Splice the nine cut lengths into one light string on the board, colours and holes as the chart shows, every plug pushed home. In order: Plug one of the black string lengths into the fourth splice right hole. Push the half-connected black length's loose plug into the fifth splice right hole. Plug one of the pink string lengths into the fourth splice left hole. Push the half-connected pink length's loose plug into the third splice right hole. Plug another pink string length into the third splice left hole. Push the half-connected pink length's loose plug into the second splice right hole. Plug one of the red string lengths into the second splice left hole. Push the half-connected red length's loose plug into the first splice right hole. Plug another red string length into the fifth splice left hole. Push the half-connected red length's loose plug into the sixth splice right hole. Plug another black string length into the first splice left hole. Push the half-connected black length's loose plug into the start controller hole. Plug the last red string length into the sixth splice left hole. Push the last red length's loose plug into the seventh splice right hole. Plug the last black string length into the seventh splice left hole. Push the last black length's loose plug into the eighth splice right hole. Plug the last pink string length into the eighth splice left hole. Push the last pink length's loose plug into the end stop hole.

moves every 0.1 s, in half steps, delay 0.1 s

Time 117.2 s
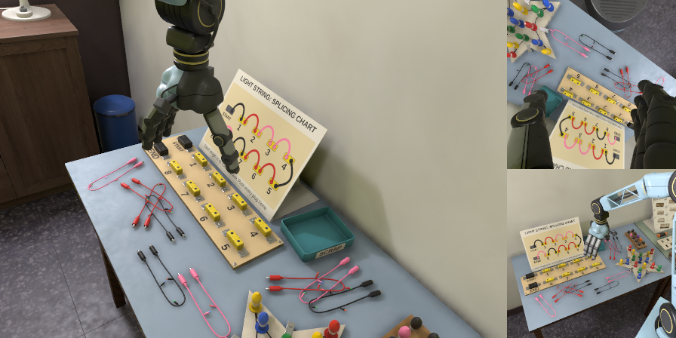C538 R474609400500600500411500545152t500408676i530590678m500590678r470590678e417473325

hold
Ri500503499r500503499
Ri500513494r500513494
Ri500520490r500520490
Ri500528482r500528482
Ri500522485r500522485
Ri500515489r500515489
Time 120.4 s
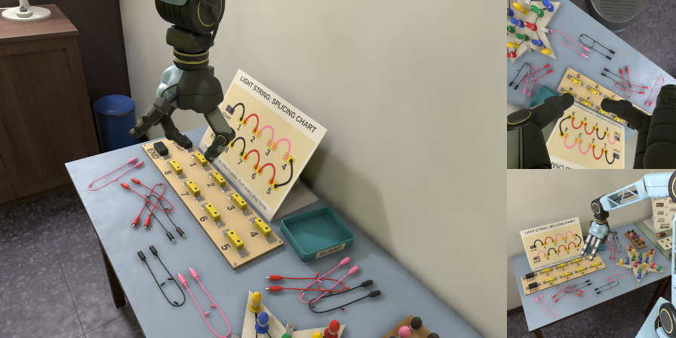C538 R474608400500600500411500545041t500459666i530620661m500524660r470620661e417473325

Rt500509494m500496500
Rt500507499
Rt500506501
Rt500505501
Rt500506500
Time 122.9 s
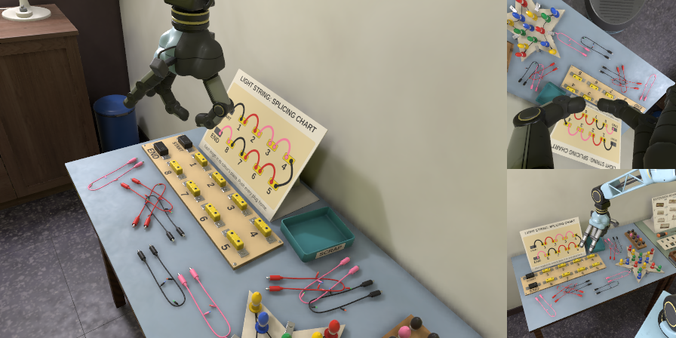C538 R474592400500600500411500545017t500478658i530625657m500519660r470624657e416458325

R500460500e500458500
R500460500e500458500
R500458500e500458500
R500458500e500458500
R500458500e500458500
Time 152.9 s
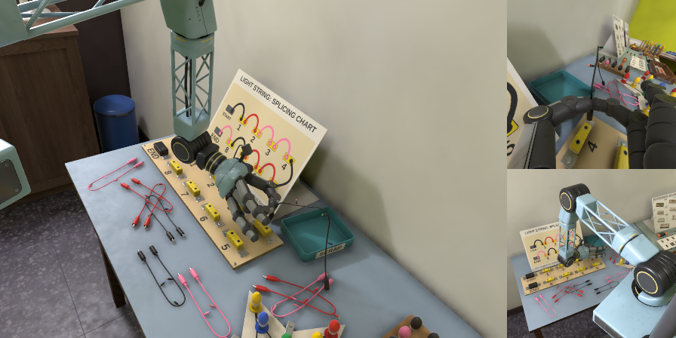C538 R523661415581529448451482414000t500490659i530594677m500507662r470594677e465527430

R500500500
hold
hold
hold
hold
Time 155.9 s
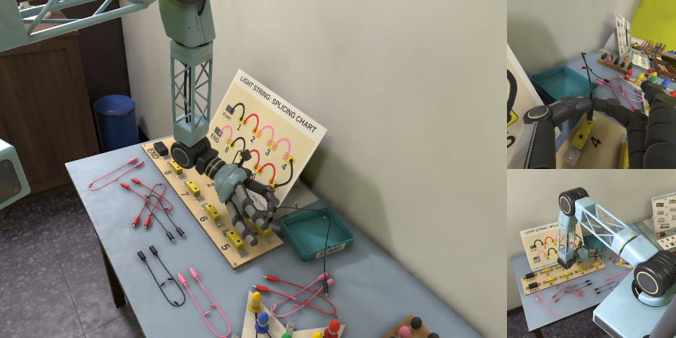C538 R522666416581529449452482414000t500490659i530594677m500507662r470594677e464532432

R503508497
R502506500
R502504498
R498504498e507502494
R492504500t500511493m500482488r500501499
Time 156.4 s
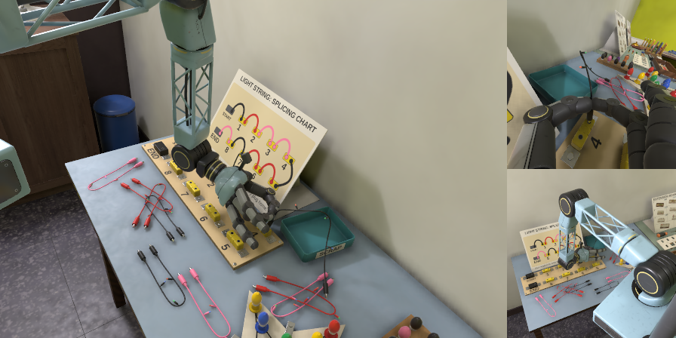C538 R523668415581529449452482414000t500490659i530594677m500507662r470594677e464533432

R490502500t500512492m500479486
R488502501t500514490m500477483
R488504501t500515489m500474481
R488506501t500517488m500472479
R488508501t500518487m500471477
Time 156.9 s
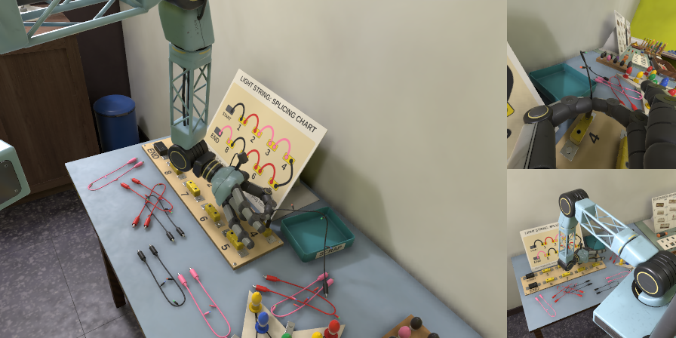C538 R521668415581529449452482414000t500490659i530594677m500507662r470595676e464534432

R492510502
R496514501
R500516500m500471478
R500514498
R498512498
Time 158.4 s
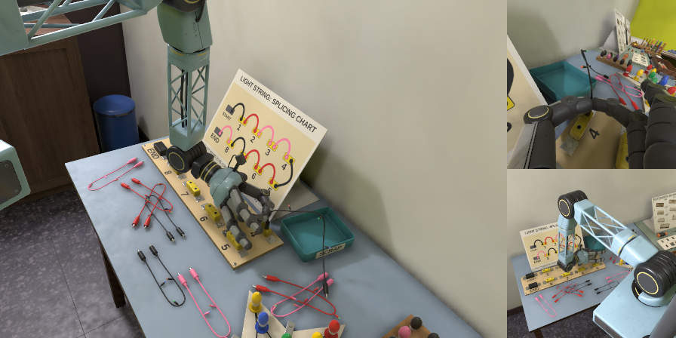C538 R520669415581529449452482414000t500490659i530594677m500507662r470595676e463535433

Rt500493499i500522488m500506497r500521488
Rt500489500i500520488m500512499r500526483
Rt500488500i500516489m500514500
Rt500492501i500510491m500510502r500510492
Ri500510491m500504500
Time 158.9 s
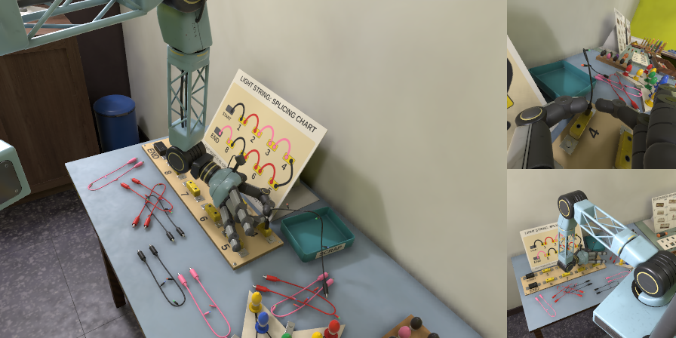C538 R519670415581529449452482414014t500480658i530617664m500518660r470623659e463535433

Rt500499500r500501499
Ri500503497m500499500
Ri500503497r500502498
R498498500
R497494503i500503497
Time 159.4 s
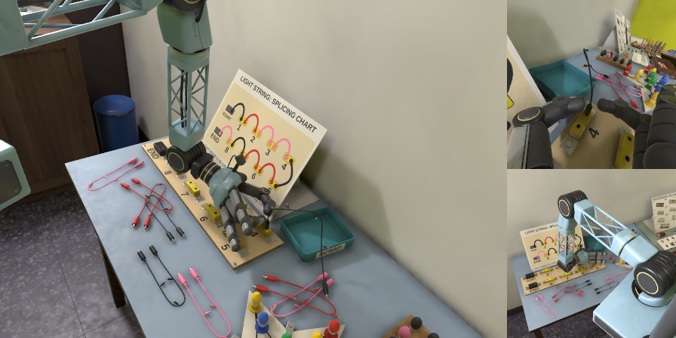C538 R519670415581529449452482414018t500478658i530620661m500519660r470623659e463535433

R491488506500500502500
R484482510
R480470512504500507500i500503497
R478456513509500514500i500503497e511426477
R480444510515502521500i500503497e532400450
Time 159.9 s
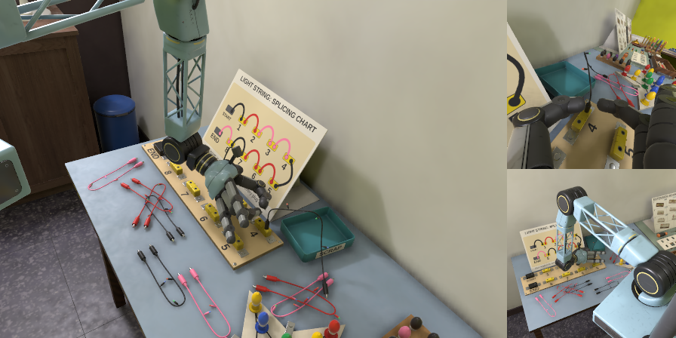C538 R515664418580533450453482413018t500478658i530617663m500519660r470623659e462529433

R484438510518502527500r500503497e539386432
R488444509516500527500i500505496e529394434
R493468504
R498492500
Ri500505496
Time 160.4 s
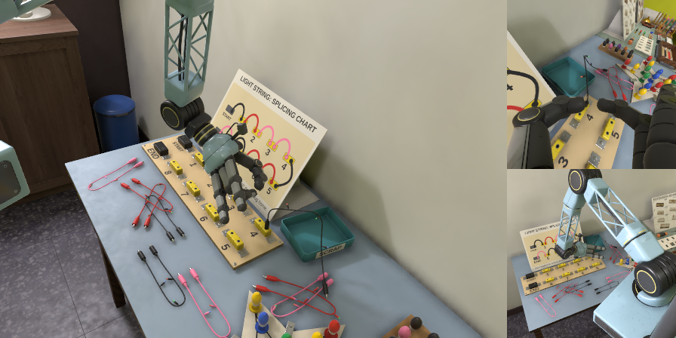C538 R511652420572553455456484412018t500478658i530619662m500519660r470622659e468505420

Ri500505496
hold
hold
Ri500502498
hold
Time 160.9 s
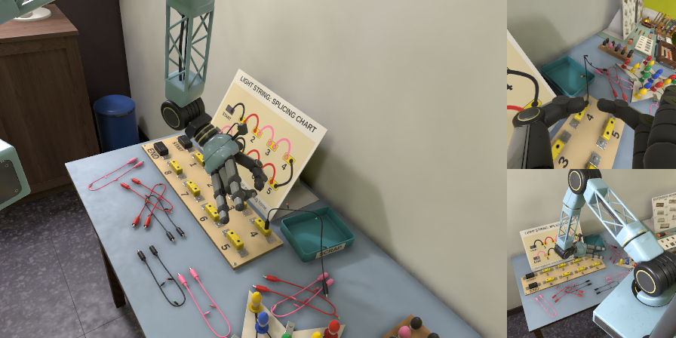C538 R512653420572553455456484412018t500478658i530623659m500519660r470622659e468505420

hold
R507464496522512495500
R512426491543524489500e506412443
R513408485550528487500e503396430
R514412487550530487500e499400427
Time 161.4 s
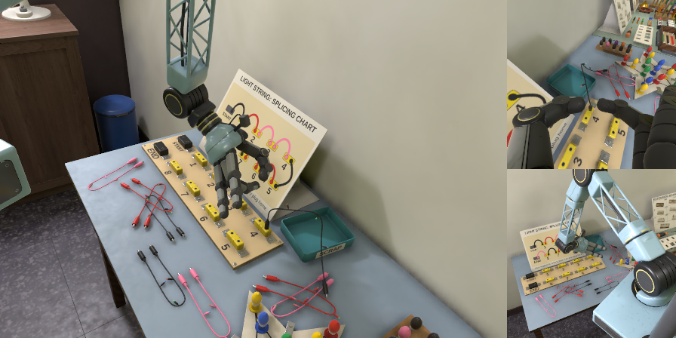C538 R513643419570557458446505416018t500478658i530623659m500519660r470622659e469496414

R514414491548530488500e492404426
R514414489549532490500e486408425
R516418486547532490500e482414426
R516428486547534490500e483426428
R517444486547534492500
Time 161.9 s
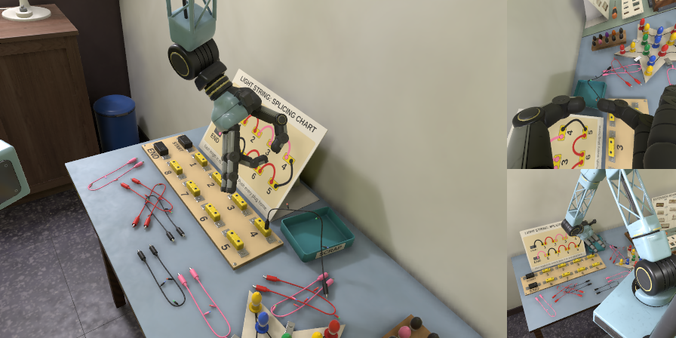C538 R517620416566567467428545447018t500478658i530623659m500519660r470622659e466470394

R519460486545534492500
R521478485546536494500
R521490483546538494500
R522496481544538497500
R522498481544538497500e512488452
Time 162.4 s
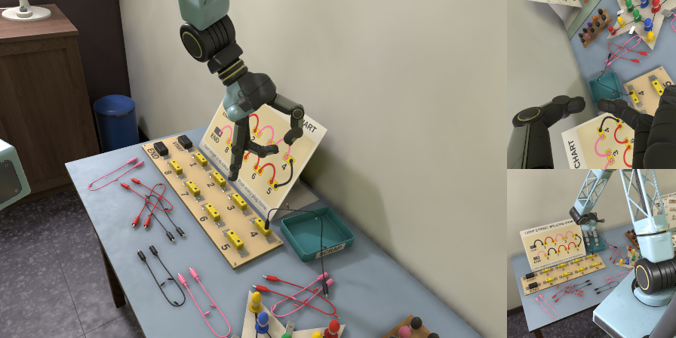C538 R522613412561575476422563499018t500478658i530623659m500519660r470622659e464458379

R523500483542538497500
R521500483543538499500
R521498483543540501500
R521498483543540501500
R523500483541540501500
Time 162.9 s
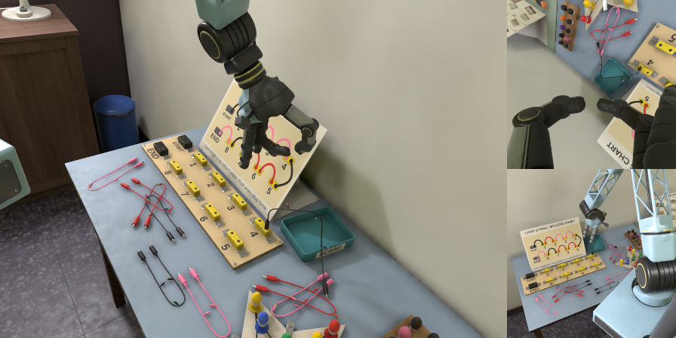C538 R528613407555583487436551557018t500478658i530623659m500519660r470622659e466454365

R523500483540542504500e512496450
R521498483540544504500e511496448
R521498481540544506500
R521500483538542506500
R523500483539542508500
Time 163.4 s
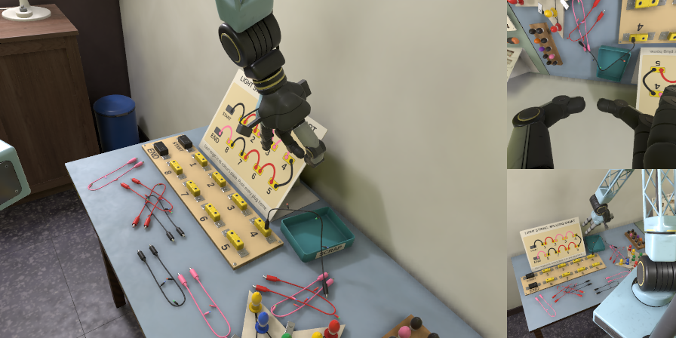C538 R534613403549587496463525590018t500478658i530623659m500519660r470622659e468454355

R523500483539544508500
R522498481537546509500
R521498483535546511500e513504454
R521500483535546513500e512506452
R522502481534546513500e511508455
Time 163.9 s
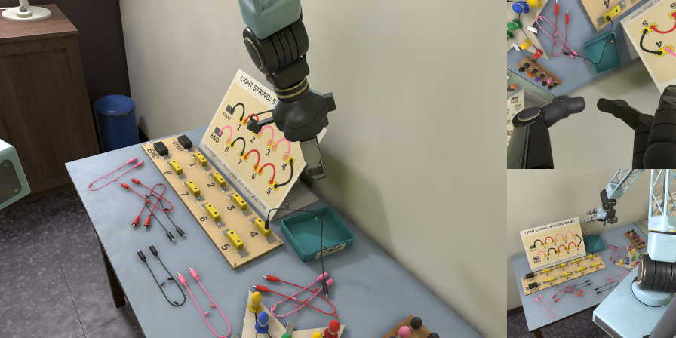C538 R540612399542590507505490599018t500478658i530623659m500519660r470622659e471454343

R521500483534544515500
R521500483532546516500
R522504481530546518500
R521516483530546518500
R519530486530546518500e533534452
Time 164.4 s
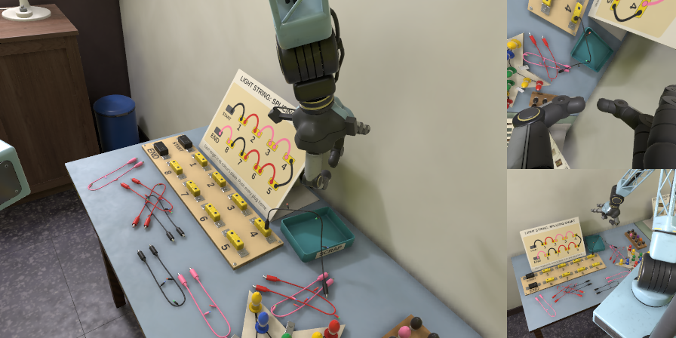C538 R546614394533592519554465576018t500478658i530623659m500519660r470622659e475458329

R517554486529546520500e544550458
R517572486529546520500e549560471
R516590486527546523500e555570480
R514600489527546523500e559582479
R514606487525548523500
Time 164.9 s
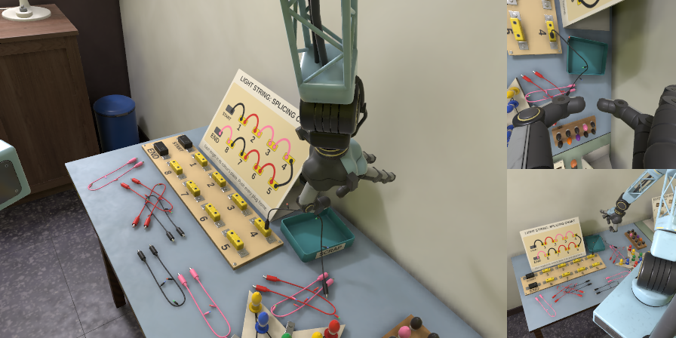C538 R550632391526592529585464539018t500478658i530623659m500519660r470622659e486471322

R514608487524546526500
R512604489522542524500
R510600488519536521500
R509594492516528515500
R505584495511520512500
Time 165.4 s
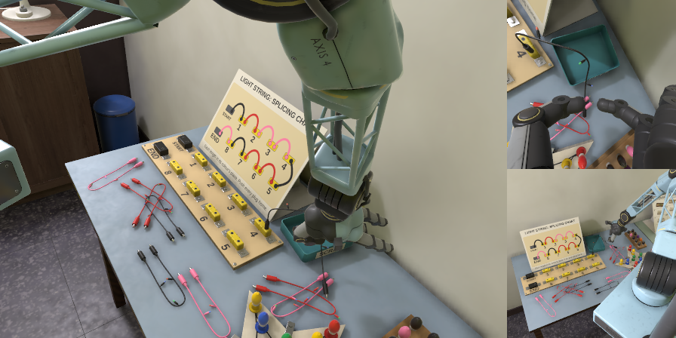C538 R553660389519590538598482496018t500478658i530623659m500519660r470622659e500499311

R502550498505510505500
R500516498
hold
R498498500500500500500
hold
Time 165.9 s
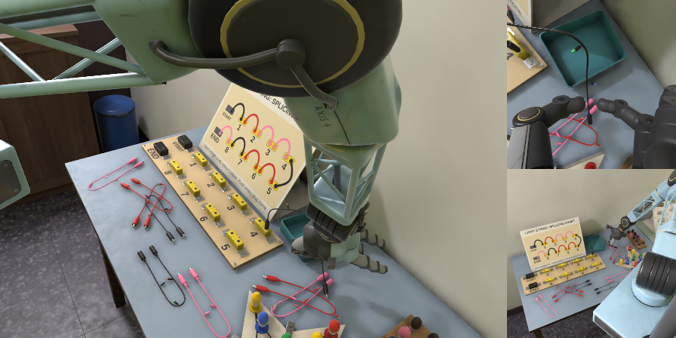C538 R554669388518590540598486489018t500478658i530623659m500519660r470622659e504511308

hold
hold
R500500500
R500504498
R501516484
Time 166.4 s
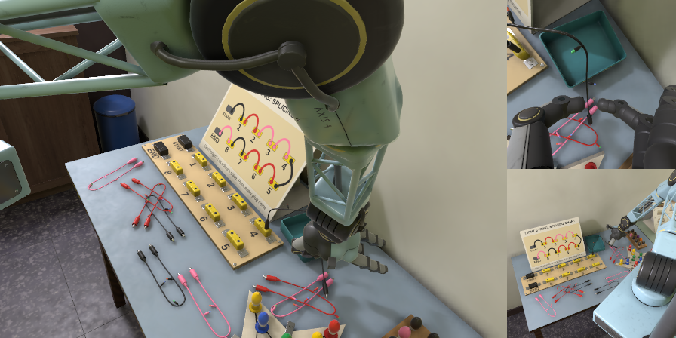C538 R554669388518590540598486489018t500478658i530623659m500519660r470622659e504511308

R502532469
R502540469
R499540478
R498536490
R500528498
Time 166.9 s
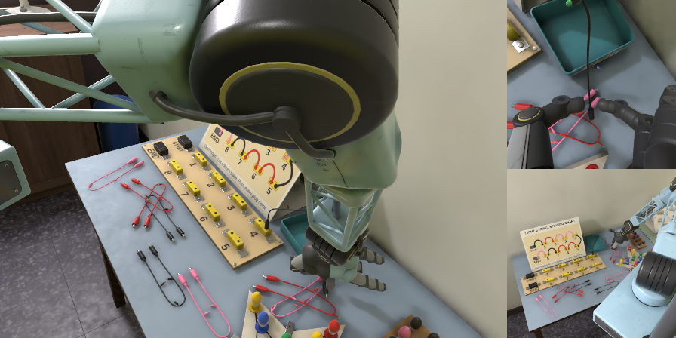C538 R554678382517590541598486489018t500478658i530623659m500519660r470622659e505518303

R500516500
hold
hold
hold
hold
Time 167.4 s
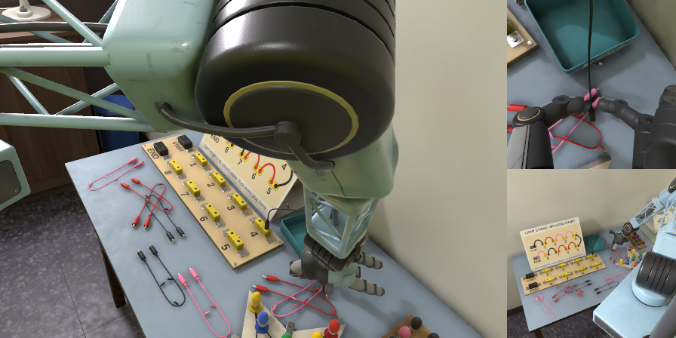C538 R554681382518590541598486489018t500478658i530623659m500519660r470622659e505521304

Rt500504500i500502498m500497500r500502498
Rt500505500m500495500
Rm500495500
Rt500504500m500495500r500503497
Rt500503500m500495500
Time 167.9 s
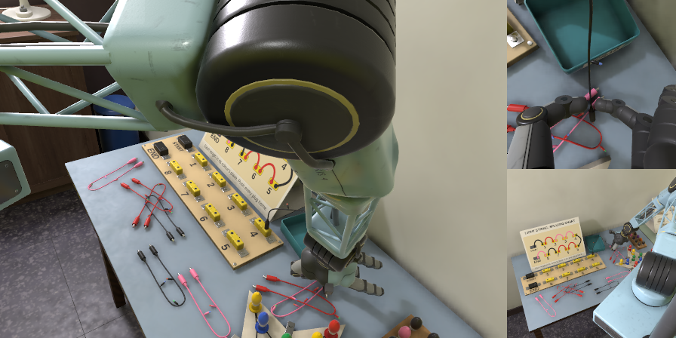C538 R554681382518590540598486489009t500482658i530622660m500515660r470621660e505521304

Rt500503500m500495500
Rt500504500m500495500
Rt500504500m500495500
Rt500504500m500497500
Rt500505500
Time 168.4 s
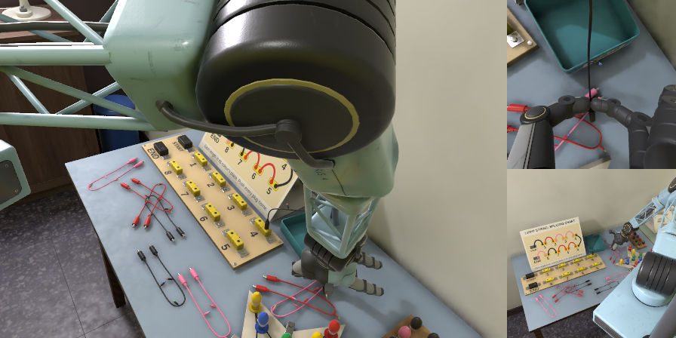C538 R554681382518590540598486489000t500487658i530622660m500508660r470621660e505520304

Rt500501499m500497498
Rt500501499i500499500m500496498r500501499
Ri500498502r500499501
Rt500502499i500497502m500496498r500498502
Rt500504497m500492496
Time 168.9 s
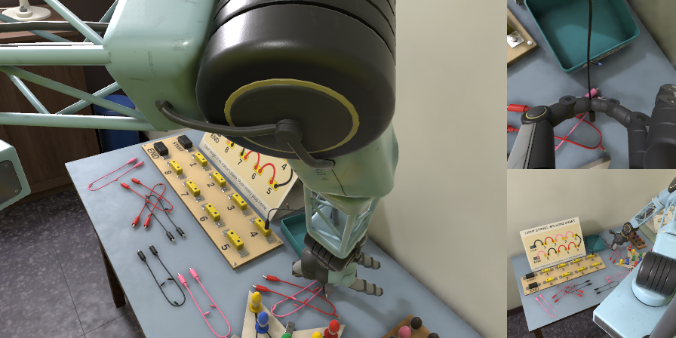C538 R554681382518590540598486489000t500487658i530618663m500507660r470619662e505520304

Rt500511493i500499500m500483489r500498501
Rt500516489i500499500m500475481r500496503
Rt500517489i500499501m500474481r500493505
Ri500499501r500492506
Rt500517488i500499500r500492505
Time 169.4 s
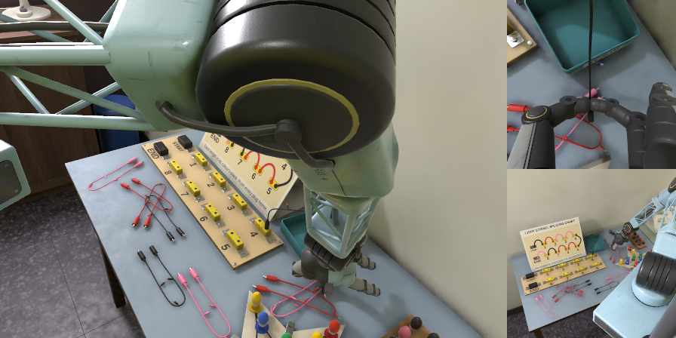C538 R554681382518590540598486489000t500488658i530610669m500506660r470614666e505520304

Ri500499501r500492505
Ri500499501r500494504
Ri500495503r500493504
R500494500i500498501
R500484500r500498501
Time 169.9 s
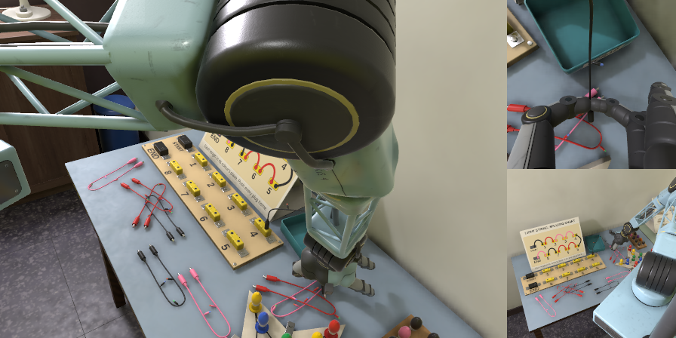C538 R554681382518590540598486489000t500488658i530605672m500506660r470603673e505520304

R500468500r500498501
R498452500r500498501
R498440500e482460471
R500430500r500498501e478460466
R500444498e482468473
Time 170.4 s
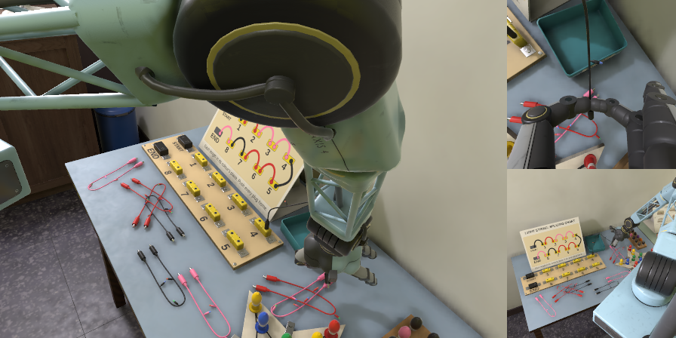C538 R554669382518590540598486489000t500488658i530602674m500506660r470599675e503513302

R498472502r500498500e490484484
Re498502492
Rr500498501
Rr500498501
hold
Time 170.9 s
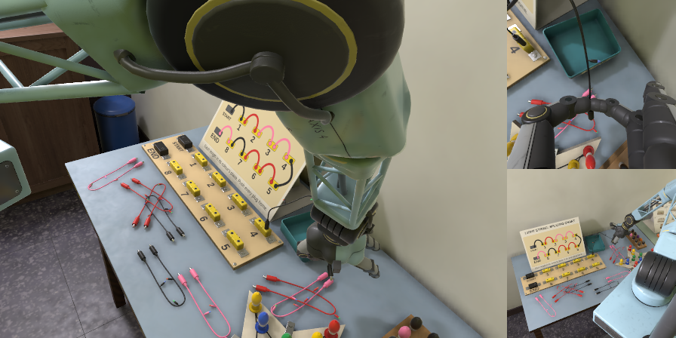C538 R554663382518590540598486489000t500488658i530602674m500506660r470597675e500508299

hold
hold
hold
hold
R477496509513506495500
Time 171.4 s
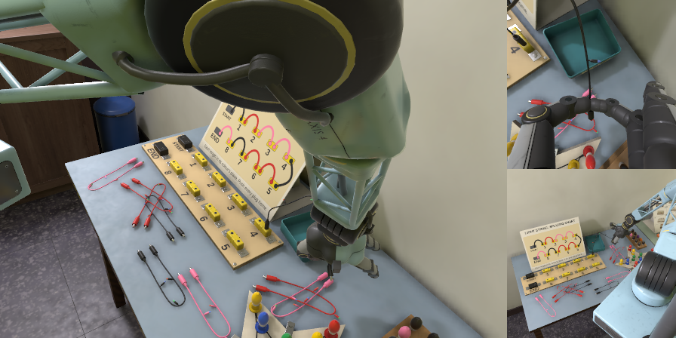C538 R554663382518590541598486489000t500488658i530602674m500506660r470595676e500508298

R453492518527512490500
R439490521532514487500e499476523
R432490525538516486500e498516472
R423492525544518486500e498552433
R416490528548518488500m500474480e496582413
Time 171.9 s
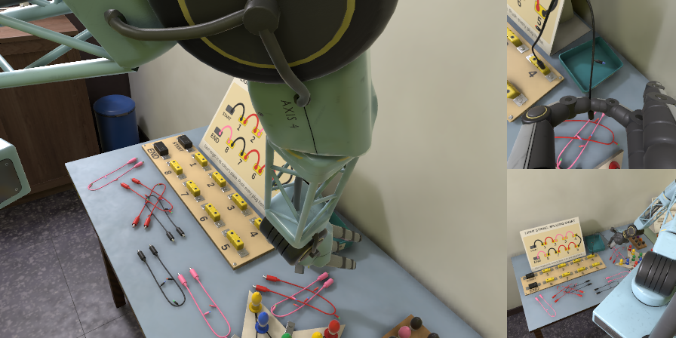C538 R538661389534571562594481470000t500488658i530602674m500506660r470595676e500508297

R415490533550516487500
R421492531550514487500e493624411
R425490530549512490500e499618449
R424492535549510491500e509610486
R422494535551508491500e514618509
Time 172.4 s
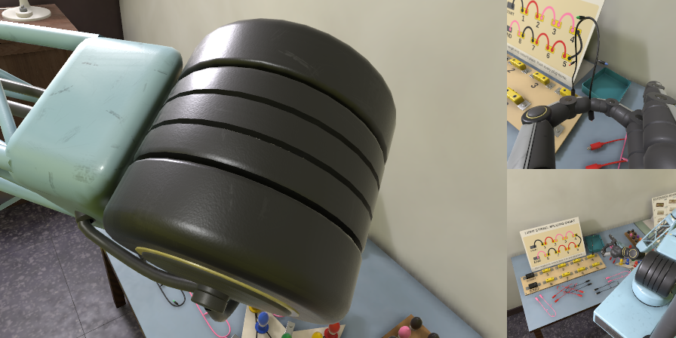C538 R519657396548539578587488452000t500488658i530602674m500506660r470595676e499529282

R427500530549506490500e508628507
R438510526541504491500e494630491
R453522520532502495500e485620487
R470530515522502497500e487594497
R485532507512500497500e492560500
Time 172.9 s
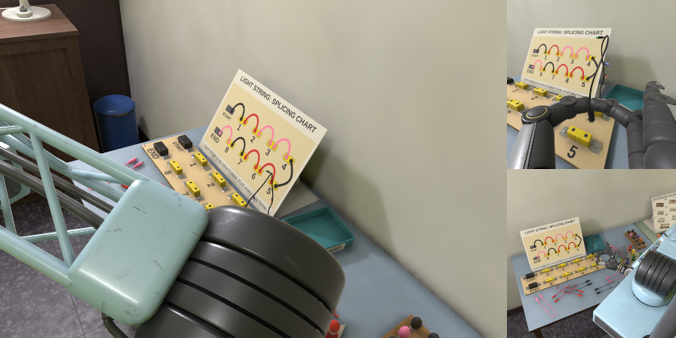C538 R504659403554507584584501446000t500488658i530602674m500506660r470595676e500560282

Re496526499
Rt500518488
R500500500
hold
Rm500473480
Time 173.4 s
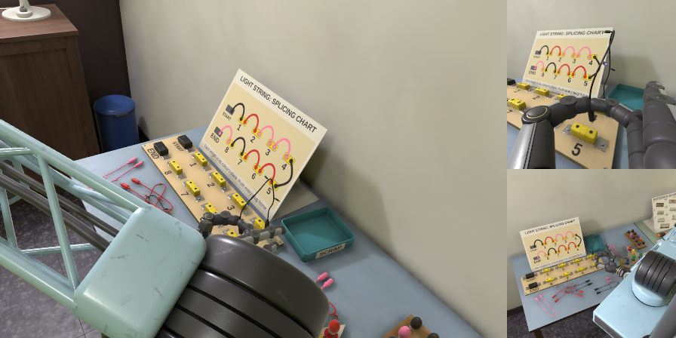C538 R503662404554503584584502446000t500488658i530602674m500506660r470595676e499568283

hold
hold
hold
R492502493
R487506488
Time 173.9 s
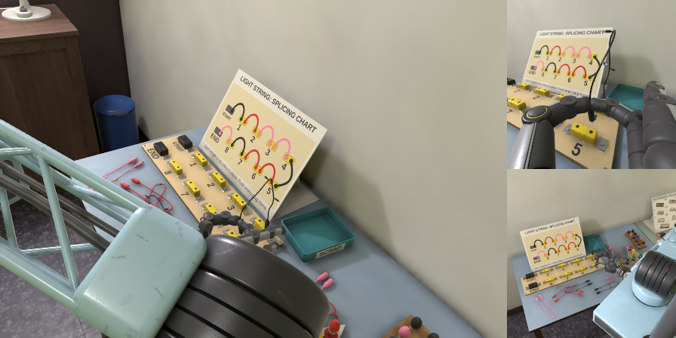C538 R502662404554503584584502446000t500488659i530602674m500506660r470595676e499568283

R489510488
R494510491
R497508497
hold
R498500500
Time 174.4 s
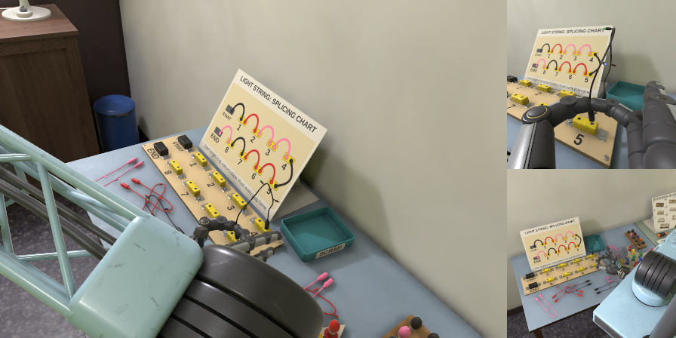C538 R500664401554503584584502446000t500488659i530602674m500506660r470595676e498570281

hold
hold
hold
hold
R500502502
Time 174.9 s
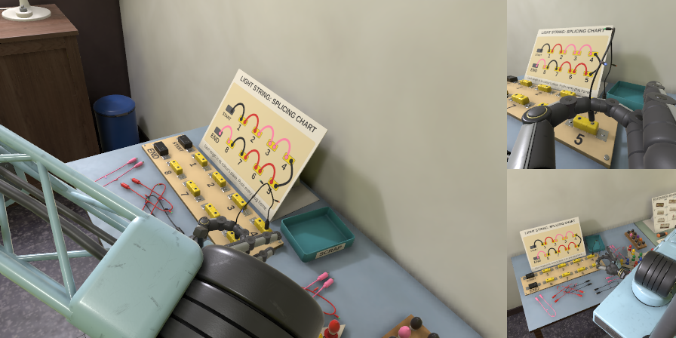C538 R500664401554503584584502446000t500488659i530602674m500506660r470595676e498570281

R502506502
R503508503
R503506503
R503506505
R503506503
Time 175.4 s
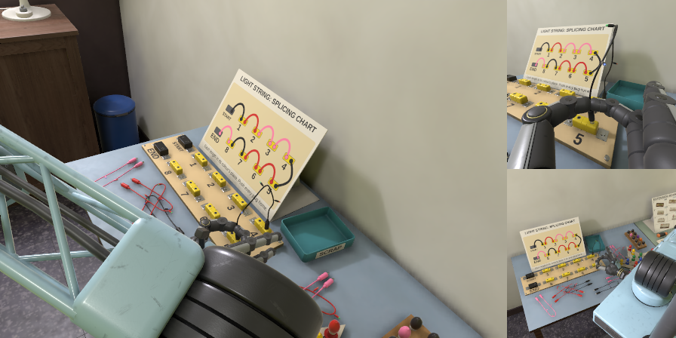C538 R501666402554503584584502446000t500488659i530602674m500506660r470595676e498571282

R500504502
R502504500
R506504499
R507504496
R507504494
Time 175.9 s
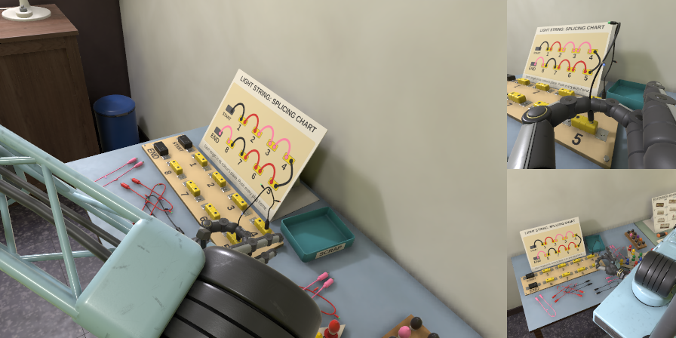C538 R502667402554503584584502446000t500488659i530602674m500506660r470595676e498572283

R505506495
R503510497
R500512500
R500512500
R500512500
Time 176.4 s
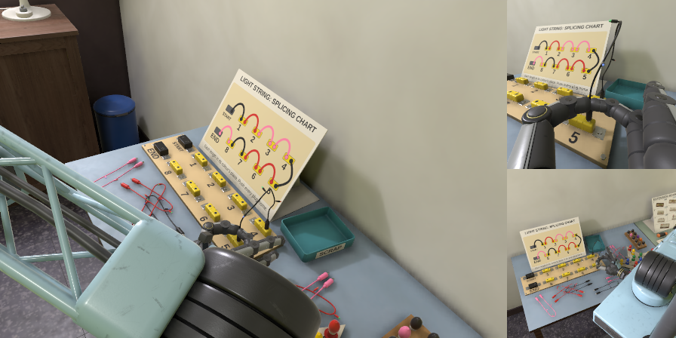C538 R503668402553503584584502446000t500488659i530602674m500506660r470595676e498572283

R500512498
R498514498
R500512500
R500514500
R500516500
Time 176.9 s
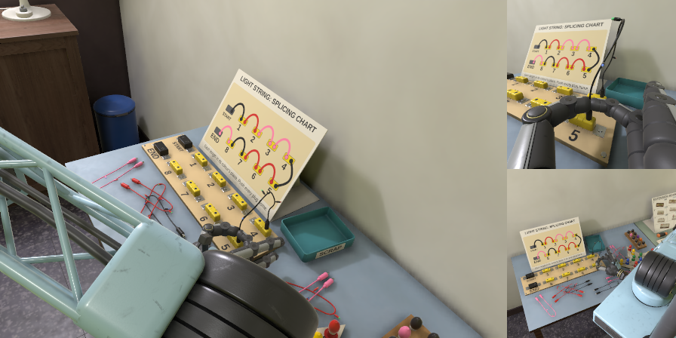C538 R503669402554503584584502446000t500488659i530602674m500506660r470595676e498573283

R500500500500500500500
hold
hold
R500504500
hold
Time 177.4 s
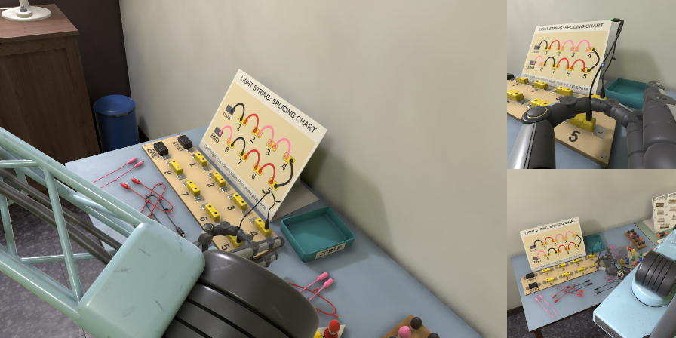C538 R503669402554503584584502446000t500488659i530602674m500506660r470595676e498573283

hold
R500500500
hold
hold
hold
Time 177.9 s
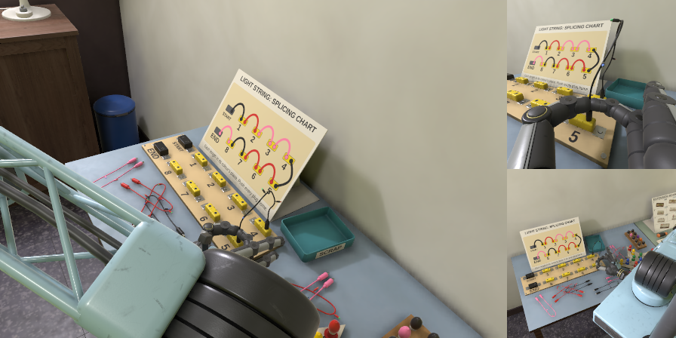C538 R503668402554503584584502446000t500488659i530602674m500506660r470595676e498573283

R500500500
hold
hold
hold
hold
